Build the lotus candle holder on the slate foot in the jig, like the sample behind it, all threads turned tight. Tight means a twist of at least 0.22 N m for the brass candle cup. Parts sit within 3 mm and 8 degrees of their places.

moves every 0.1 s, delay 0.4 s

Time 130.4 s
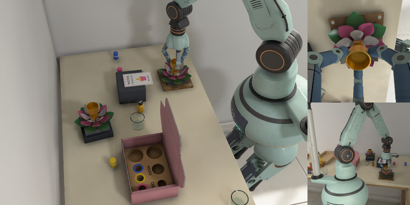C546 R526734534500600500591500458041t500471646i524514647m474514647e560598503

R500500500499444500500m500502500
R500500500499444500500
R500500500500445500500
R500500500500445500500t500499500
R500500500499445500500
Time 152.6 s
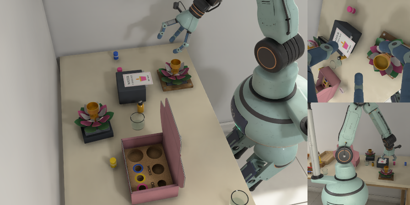C546 R518711539437576486576564506079t500452646i541524646m459524646e578591504

R495496503
R498499500500500501500
hold
hold
hold
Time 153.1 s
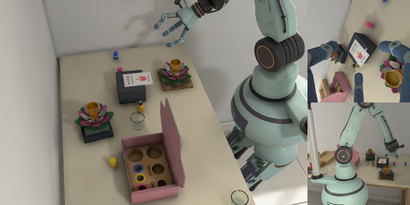C546 R513706543420558483558581502079t500452646i541524646m459524646e576594512

hold
hold
hold
hold
hold
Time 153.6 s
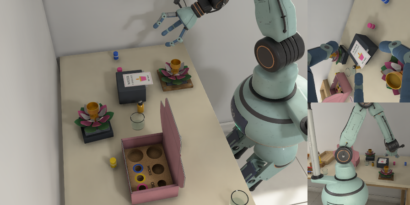C546 R512705543420557483558582502079t500452646i541524646m459524646e576594512

hold
hold
hold
hold
hold
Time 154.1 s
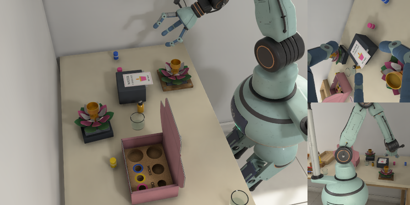C546 R512705543420557483558582502079t500452646i541524646m459524646e576594512

done
